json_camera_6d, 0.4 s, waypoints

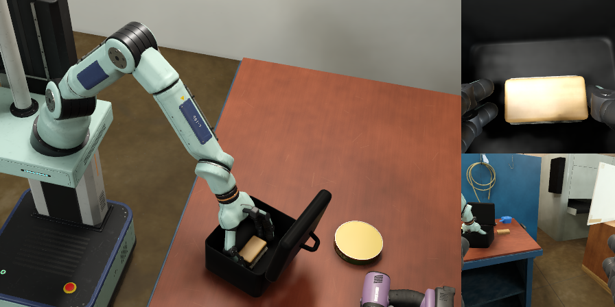R -812 -96 1601, 78 51 -36, -61 56 -56, 152, tips 0 -92 177, 15 90 178, -15 90 178. L 60 257 1797, 36 81 46, -56 58 -59, 99, tips 0 62 177, 15 -60 178, -15 -60 178. Camera 1505, 3 -69 -72
{"right": {"position": [-0.812, -0.096, 1.601], "rotation": [0.083, -0.656, -0.750, -0.615, 0.558, -0.557], "gripper": 0.152, "thumb": [0.000, -0.092, 0.177], "index": [0.015, 0.090, 0.178], "middle": [-0.015, 0.090, 0.178]}, "left": {"position": [0.060, 0.257, 1.797], "rotation": [0.746, 0.046, -0.664, -0.560, 0.585, -0.587], "gripper": 0.099, "thumb": [0.000, 0.062, 0.177], "index": [0.015, -0.060, 0.178], "middle": [-0.015, -0.060, 0.178]}}

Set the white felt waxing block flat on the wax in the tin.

{"right": {"position": [-0.812, -0.096, 1.601], "rotation": [0.083, -0.656, -0.750, -0.615, 0.558, -0.556], "gripper": 0.152, "thumb": [0.000, -0.092, 0.177], "index": [0.015, 0.090, 0.178], "middle": [-0.015, 0.090, 0.178]}, "left": {"position": [0.059, 0.257, 1.798], "rotation": [0.748, 0.044, -0.663, -0.554, 0.591, -0.586], "gripper": 0.097, "thumb": [0.000, 0.059, 0.177], "index": [0.015, -0.059, 0.178], "middle": [-0.015, -0.059, 0.178]}}
